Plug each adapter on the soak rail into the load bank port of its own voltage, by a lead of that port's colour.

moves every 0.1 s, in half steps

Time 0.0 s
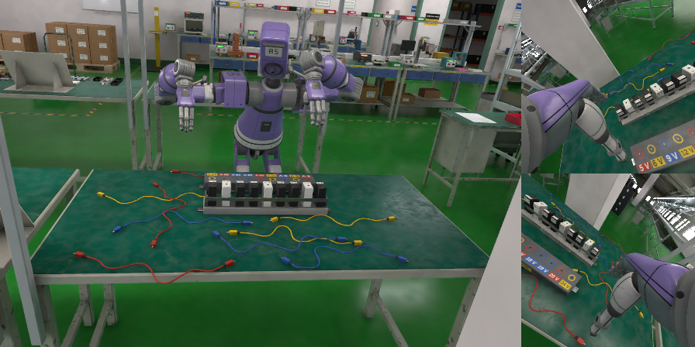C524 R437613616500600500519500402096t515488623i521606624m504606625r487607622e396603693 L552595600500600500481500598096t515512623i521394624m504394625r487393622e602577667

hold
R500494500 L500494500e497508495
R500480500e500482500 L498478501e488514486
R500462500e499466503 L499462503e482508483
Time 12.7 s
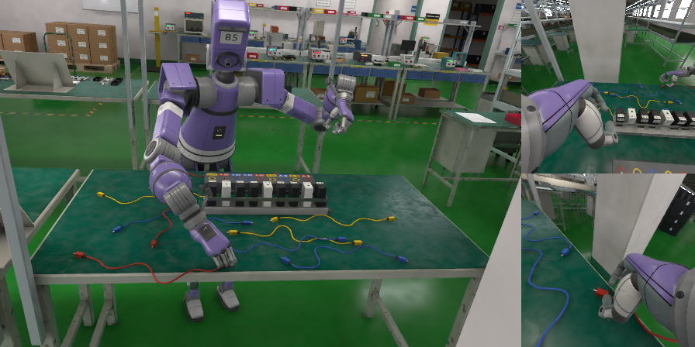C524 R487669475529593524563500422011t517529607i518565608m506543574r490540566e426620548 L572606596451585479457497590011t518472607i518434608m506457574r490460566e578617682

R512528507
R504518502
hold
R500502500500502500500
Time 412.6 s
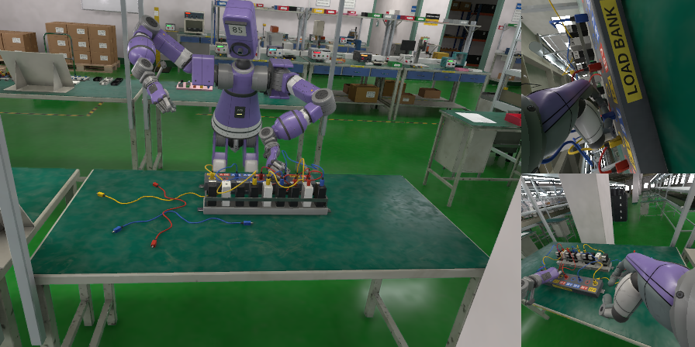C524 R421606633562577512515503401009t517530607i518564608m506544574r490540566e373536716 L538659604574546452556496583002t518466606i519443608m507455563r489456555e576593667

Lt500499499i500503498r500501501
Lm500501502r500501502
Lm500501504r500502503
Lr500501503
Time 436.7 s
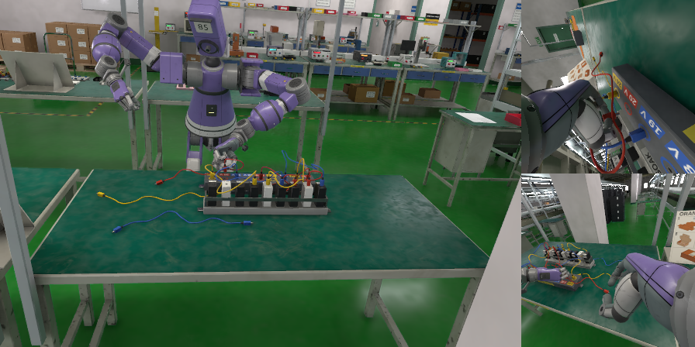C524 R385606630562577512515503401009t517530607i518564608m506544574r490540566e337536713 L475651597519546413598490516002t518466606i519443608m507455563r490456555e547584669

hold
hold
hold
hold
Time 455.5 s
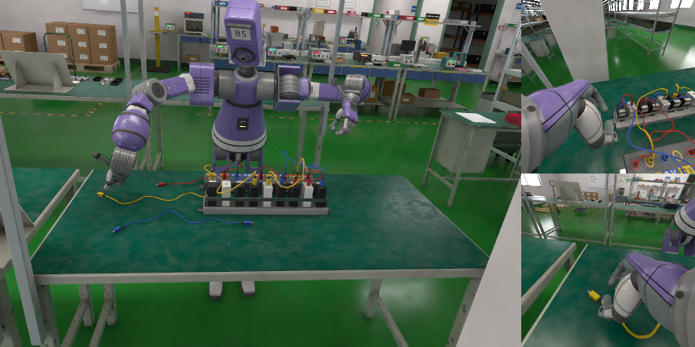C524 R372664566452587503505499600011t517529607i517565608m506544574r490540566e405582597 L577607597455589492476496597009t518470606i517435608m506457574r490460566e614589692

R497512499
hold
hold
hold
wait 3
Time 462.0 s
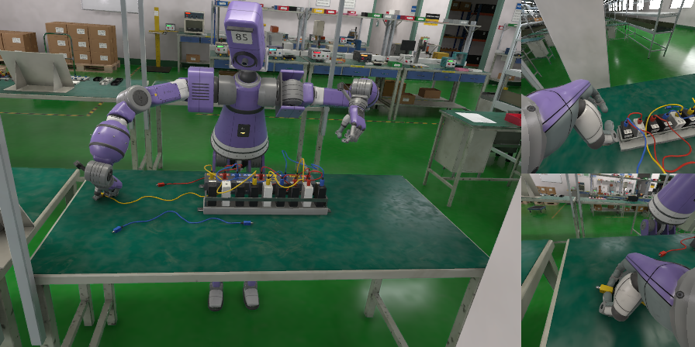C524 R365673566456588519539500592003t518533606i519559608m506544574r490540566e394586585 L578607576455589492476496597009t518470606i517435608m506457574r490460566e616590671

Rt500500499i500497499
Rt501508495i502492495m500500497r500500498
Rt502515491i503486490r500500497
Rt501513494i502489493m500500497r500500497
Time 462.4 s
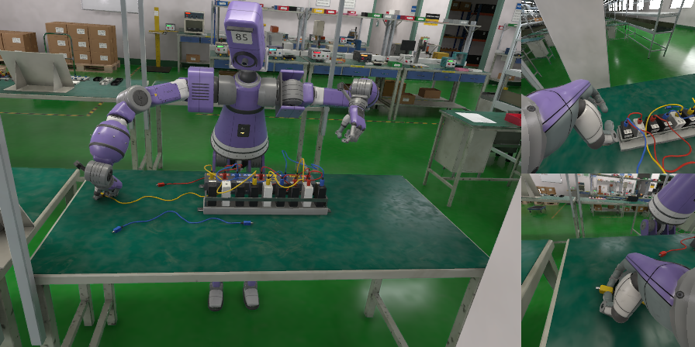C524 R365674566456588519539500592002t518534605i519557607m506544572r490540564e394586585 L578607576455589492476496597009t518470606i517435608m506457574r490460566e616590671

Rt500507496i501493495m500500497r500500497
Rt500506497i501494496m500500497r500500497
Rm500500497r500500497
Rm500500497r500501497
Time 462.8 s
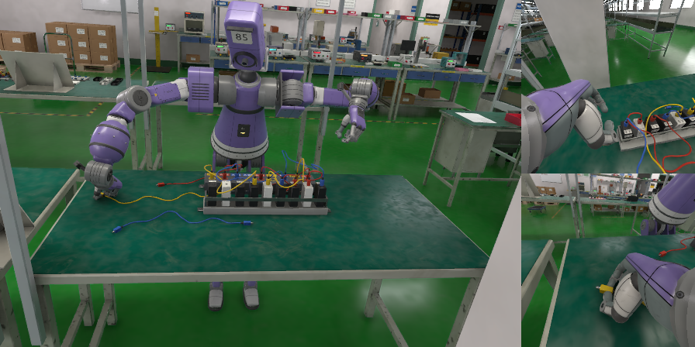C524 R365674566456588519539500592001t518534606i519558607m507544568r490541560e394586585 L578607576455589492476496597009t518470606i517435608m506457574r490460566e616590671

Rm500500497r500501497
Rm500500497r500501497
hold
Rm500501498r500501498
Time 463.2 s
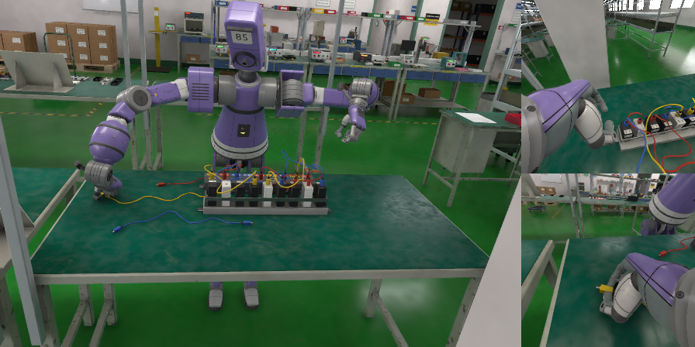C524 R365673566456588519539500592002t518534606i519558607m507544564r490542556e394586585 L578607576455589492476496597009t518470606i517435608m506457574r490460566e616590671

hold
hold
R500484500498498501500
R499464498498494501500
R501446497500486500500
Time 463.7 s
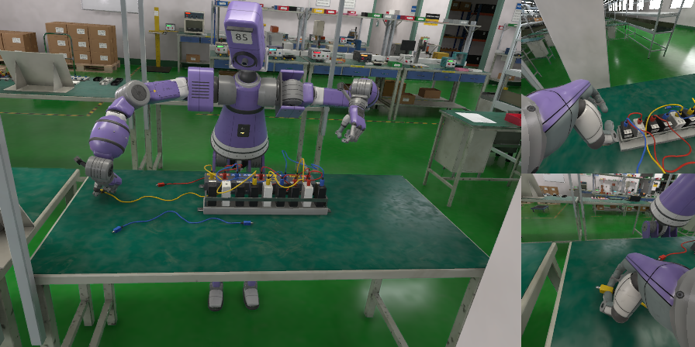C524 R365668566455588517536501593002t518534606i518558607m507545564r490543556e393582586 L578607576455589492476496597009t518470606i517435608m506457574r490460566e616590671

R501432497503480501500
R499422496503474501500
R498418494500470500500t500507497i501492496m500500499r500501500e482436531
R498420494500468500500t501509496i502490495
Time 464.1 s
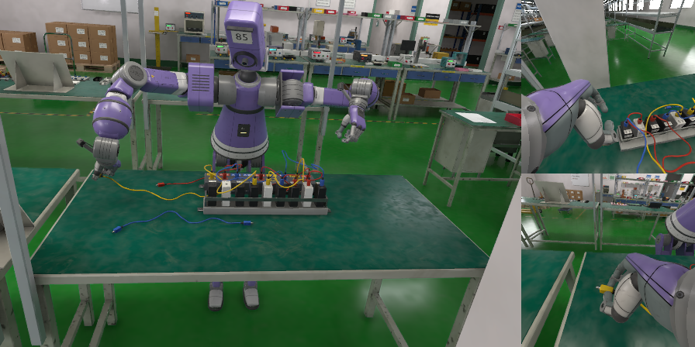C524 R365651565452588507516501599002t518534606i518558608m507545563r490543556e390568591 L578607576455589492476496597009t518470606i517435608m506457574r490460566e616590671

R498418494500468500500t501508496i502491495
R498420494501468502500i502490494
R500420493501468502500t500506497i501493496
R498420494501468502500t500508496i501491495
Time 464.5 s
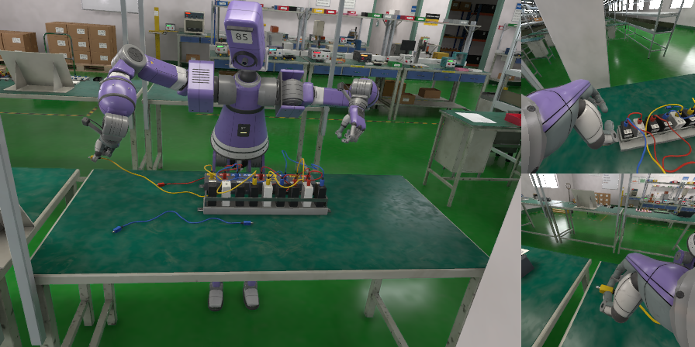C524 R364633563452587495490501600002t518534606i518557608m507545563r490543556e387555599 L578607576455589493476496597009t518470606i517435608m506457574r490460566e616590671

R497420492501468502500t500506497i501493496
R497418492503468501500
R497416492502468499500
R497416492500470500500
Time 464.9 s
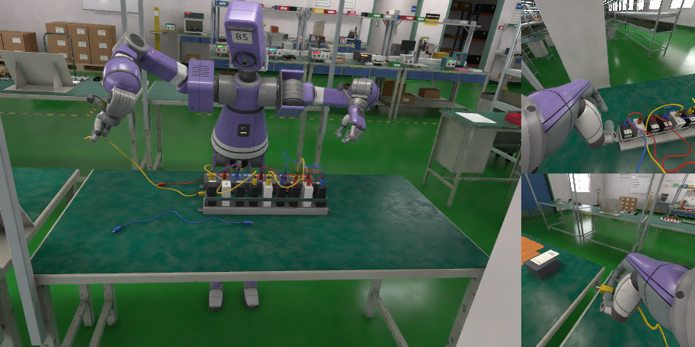C524 R364615561455588484466500594002t518534606i518557608m507545563r490543556e386545609 L578607576455589492476496597009t518470606i517435608m506457574r490460566e616590671

R496416491501470502500
R496416491501470502500e511456538
R498422489500474500500e516458535
R497430492500478500500e514468532
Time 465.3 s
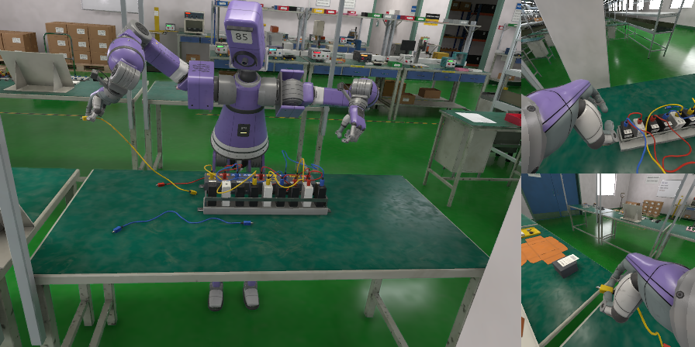C524 R363597558459588474447500585002t518534606i518557608m507545563r490543556e388536618 L578607576455589493476496597009t518470606i517435608m506457574r490460566e616590671

R497446495500484500500
R497464495498488501500
R499478496500492500500
R502490499
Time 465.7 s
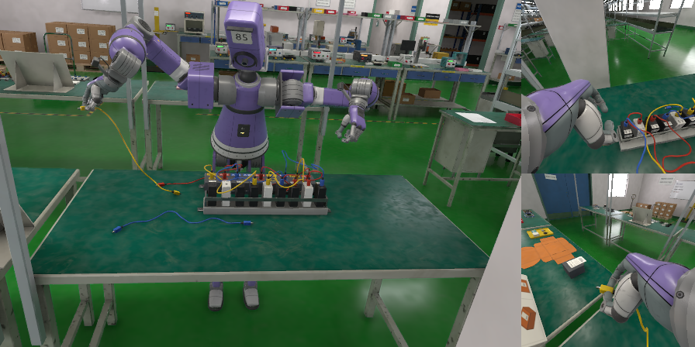C524 R363590557461588471440500580002t518534606i518557608m507545563r490543556e389533622 L578607576455589492476496597009t518470606i517435608m506457574r490460566e616590671

R500496500
hold
hold
hold
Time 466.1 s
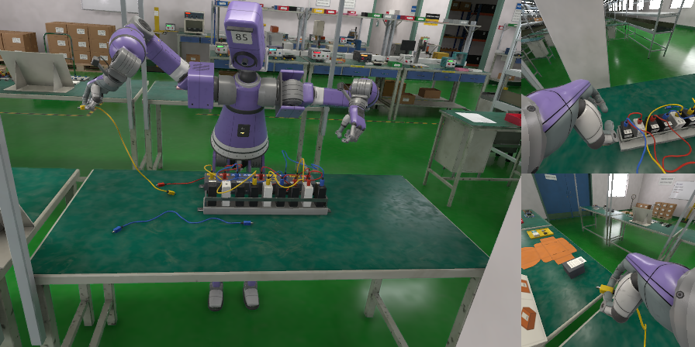C524 R363589557461588471440500580002t518534606i518557608m507545563r490543556e389533622 L578607576455589492476496597009t518470606i517435608m506457574r490460566e616590671

hold
hold
hold
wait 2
R510490501498500497500
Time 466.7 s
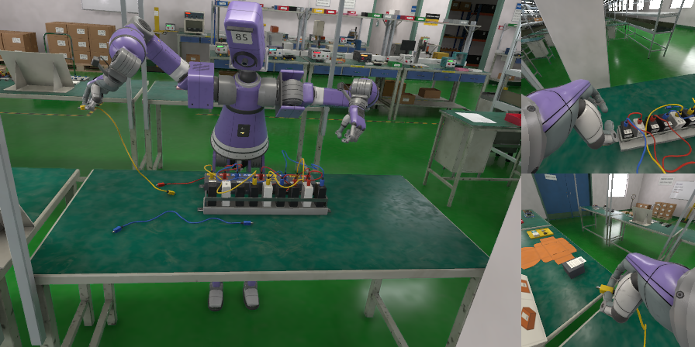C524 R363589557461588471440500580002t518534606i518557608m507545563r490543556e389533622 L578607576455589492476496597009t518470606i517435608m506457574r490460566e616590671

R523482502495502492500
R541482504493504483500
R555488504492504477500
R565496505490504471500i502492495
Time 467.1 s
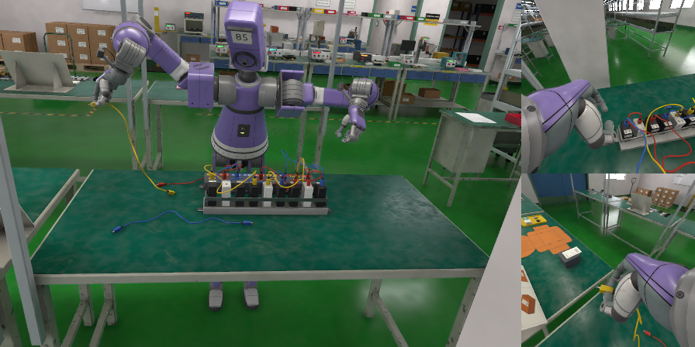C524 R374586558473590467443513581002t518534606i518557608m507545563r490543556e389532624 L578607576455589492476496597009t518470606i517435608m506457574r490460566e616590671

R571502506491504468500
R575504505492504467500t500507496i502491494
R577508504492506467500t501509495i502489493
R577510504494506466500t501511494i502488492
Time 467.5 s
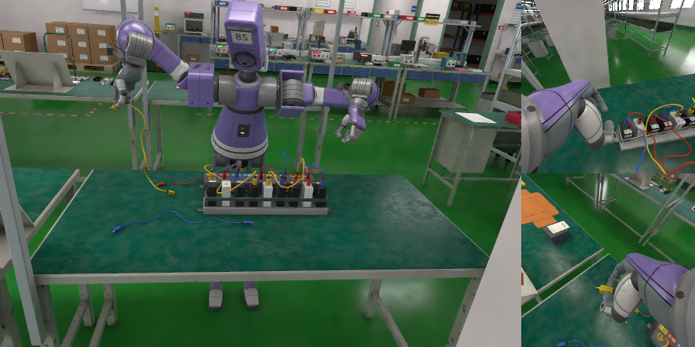C524 R391588559494592461452531582002t518534606i520557608m507545563r490543556e388533626 L578607576455589492476496597009t518470606i517435608m506457574r490460566e616590671

R579512503496504464500t501513493i502486491
R578512502499504465500t501515492i501485489
R578514502500506464500t502516491i503484488
R578518502500506464500t502518490i503481488
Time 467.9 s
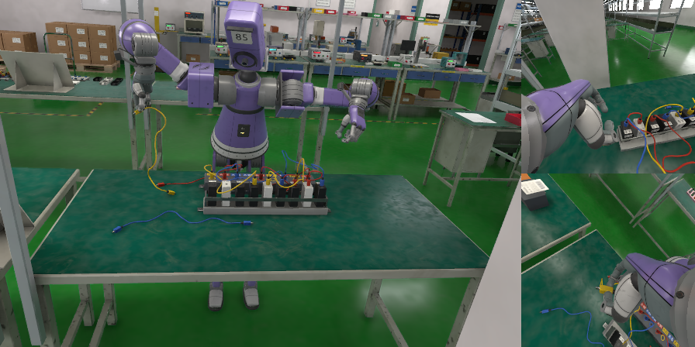C524 R409590559516590460466543583002t518534606i519557608m507545563r490543556e386535626 L578607576455589492476496597009t518470606i517435608m506457574r490460566e616590671

R578520502501506466500
R578520499503506465500
R578522499506506465500
R578522499507508467500
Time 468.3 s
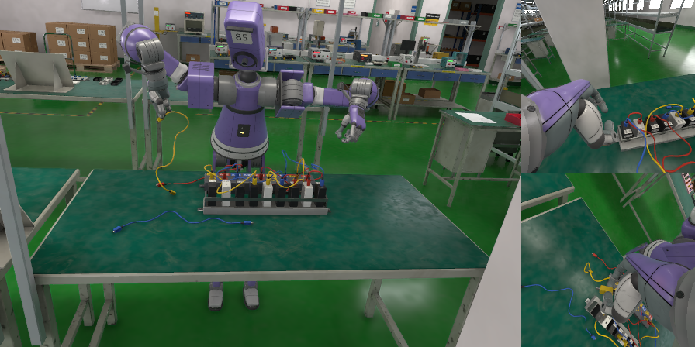C524 R428595560537585461482547586002t517534606i519557609m507545563r490543556e385537622 L578607576455589492476496597009t518470606i517435608m506457574r490460566e616590671

R578524499507508467500
R577526497507510467500
R577528497509510466500
R574528497510510467500
